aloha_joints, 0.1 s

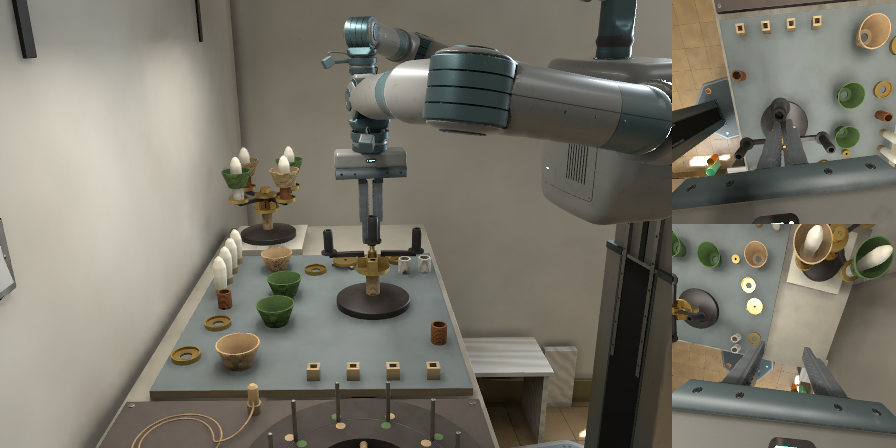R joints 121 68 -100 122 -71 99 -119, 461 -371 293, 0 1 -100, -11 -99 -1, 70. L joints 103 20 -99 108 -80 82 -11, 531 18 185, 0 0 -100, 99 -13 0, 9. Torso joints 742. Base. Camera 760 1056 564, -15 -94 -31, -99 17 -3
[1.799, 0.341, -1.724, 1.882, -1.390, 1.429, -0.192, 0.07, 2.103, 1.178, -1.751, 2.126, -1.234, 1.725, -2.072, 0.55, 0.742, 0.000, 0.000, 0.000]

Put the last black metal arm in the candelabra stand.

[1.784, 0.333, -1.725, 1.890, -1.405, 1.424, -0.244, 0.00, 2.103, 1.178, -1.751, 2.126, -1.234, 1.724, -2.072, 0.55, 0.742, 0.000, 0.000, 0.000]
